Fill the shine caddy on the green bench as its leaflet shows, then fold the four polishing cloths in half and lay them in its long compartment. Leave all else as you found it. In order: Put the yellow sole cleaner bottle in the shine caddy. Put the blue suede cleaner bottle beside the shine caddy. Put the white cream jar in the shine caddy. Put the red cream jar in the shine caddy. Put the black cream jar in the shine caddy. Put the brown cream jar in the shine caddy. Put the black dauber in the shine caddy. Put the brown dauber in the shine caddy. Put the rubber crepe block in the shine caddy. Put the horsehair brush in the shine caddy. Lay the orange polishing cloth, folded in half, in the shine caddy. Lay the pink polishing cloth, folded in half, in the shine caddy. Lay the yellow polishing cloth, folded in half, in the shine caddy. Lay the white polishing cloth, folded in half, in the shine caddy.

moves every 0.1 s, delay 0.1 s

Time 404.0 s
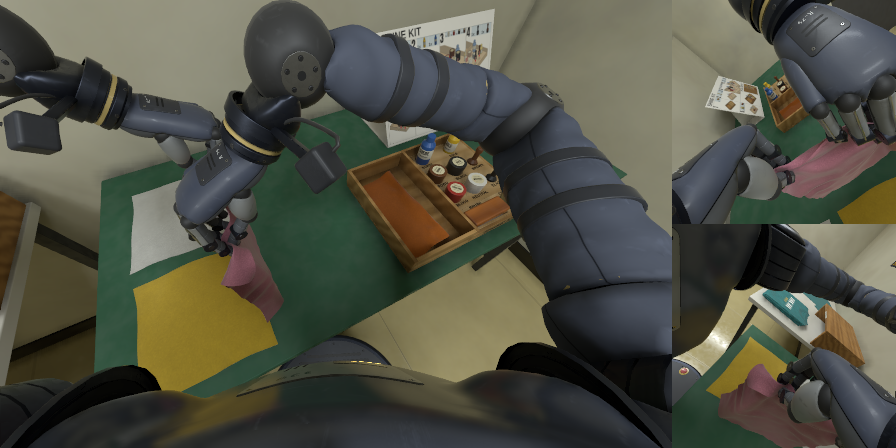C557 R466571288495600498411495455000t515552619i524558625m503558625r487551622l473554609e560550322 L451571318503600501410503456000t516459624i522449626m504454625r488453622l472451610e365543263 E497557

hold
hold
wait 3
R501508500 L501508500
R501517500 L501517500
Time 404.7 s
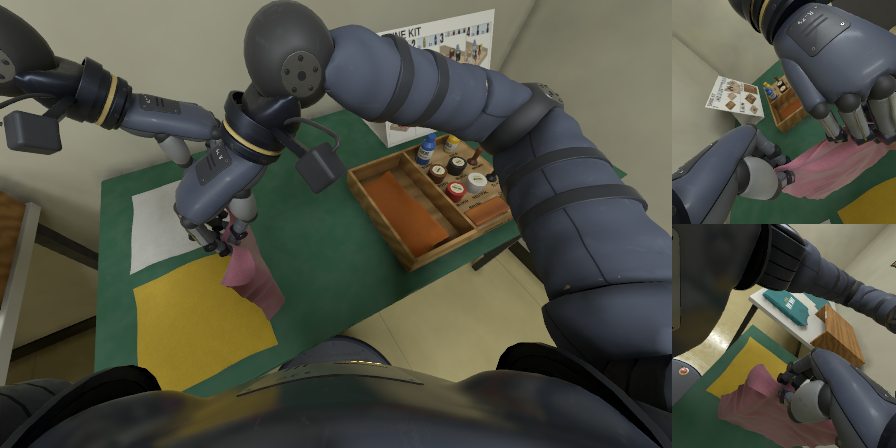C557 R466572288495600498411495455000t515552619i524558625m503558625r487551622l473554609e561551322 L451573318503600502411503456000t516459624i522449626m504454625r488453622l472451610e365543263 E497557

R502519501 L502519500
R502517501 L502517501
R504514501 L504514502
R507512502500500499500 L507512503
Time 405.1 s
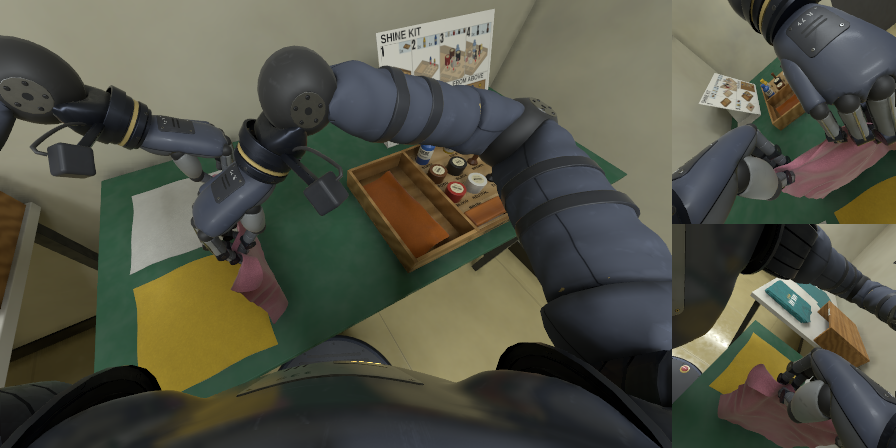C557 R466579288495600498411495455000t515552619i524558625m503558625r487551622l473554609e562555321 L452580318503600501411503455000t516459624i522449626m504454625r488453622l472451610e365545263 E497557

R509512505 L510511504
R511512506501500499500 L512512506e504499511
R514515507501500499500 L514515507
R518518508 L517518508
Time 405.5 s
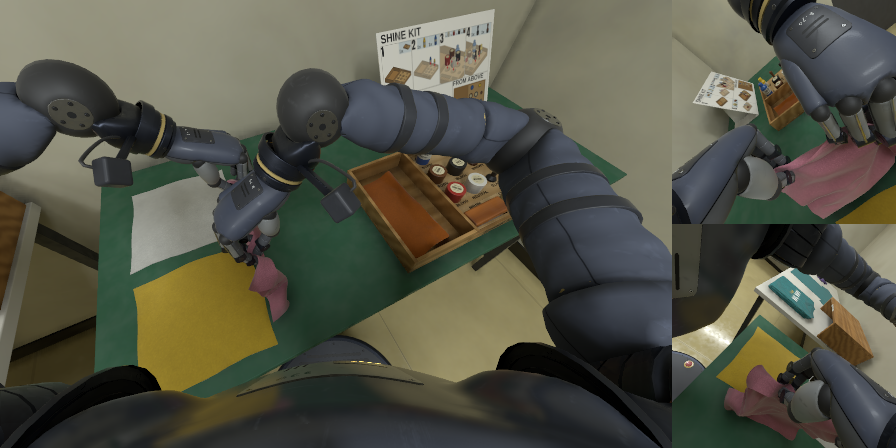C557 R472586291497600498411497455000t515552619i524558625m503558625r487551622l473554609e568560320 L457586321503600501410503456000t516459624i522449626m504454625r488453622l472451610e367546268 E497557

R521521510500500499500 L520521510
R523523511 L523523512
R523524512501500499500 L524524512
R523523512 L523523511
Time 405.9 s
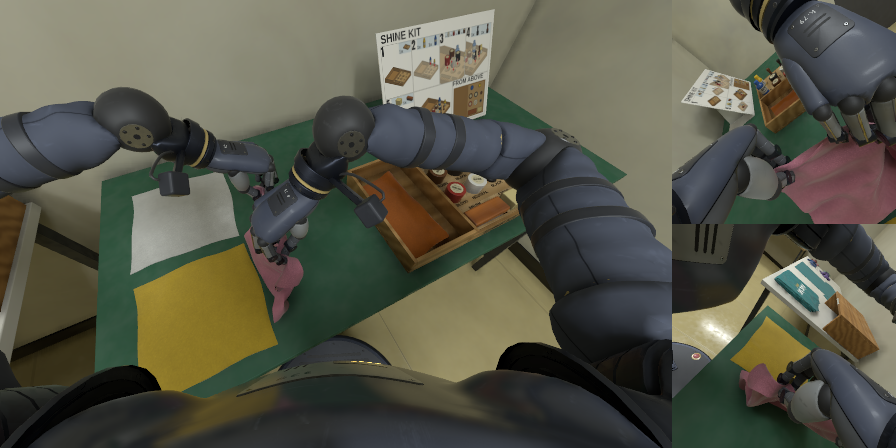C557 R480594295498600499411498455000t515552619i524558625m503558625r487551622l473554609e576564318 L465594325503600501410503456000t516459624i522449626m504454625r488453622l472451610e371548276 E497557

R522522511500500499500 L522522510
R521521510500500499500 L521522510e516507521
R520521510 L520521510e515506519
R520521510 L520521510501500499500
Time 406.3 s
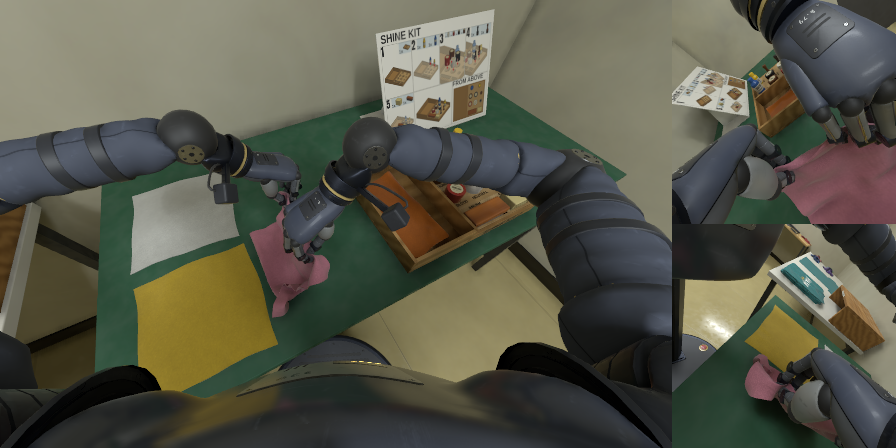C557 R490605300499600499411499455000t515552619i524558625m503558625r487551622l473554609e588571312 L476605330503600501410503456000t516459624i522449626m504454625r488453622l472451610e379552288 E497557

R520520510e520505488 L520520510501500498500
R520519510501500499500 L520519510
R519518510 L519518509501500499500
R519517509 L518517509501500498500
